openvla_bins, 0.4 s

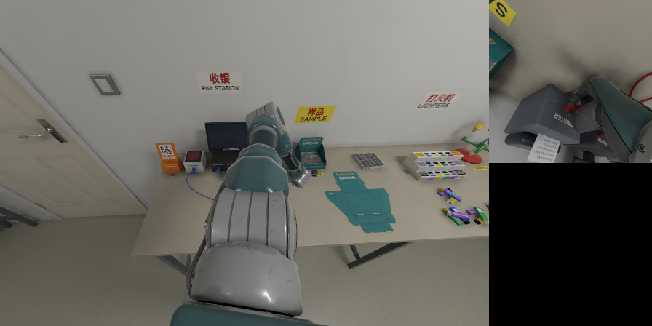R 179 16 904, -30 -63 72, -10 77 63, 0, tips 12 45 120, 16 62 126, 7 46 63, -10 43 56, -22 41 51. Base. Head -83 48. Camera 1545, 0 -68 -74

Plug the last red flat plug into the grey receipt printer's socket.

131 135 124 131 136 119 0 125 115 139 125 140 140 128 128 128 128 128 128 128 129 127 128 128 128 128 128
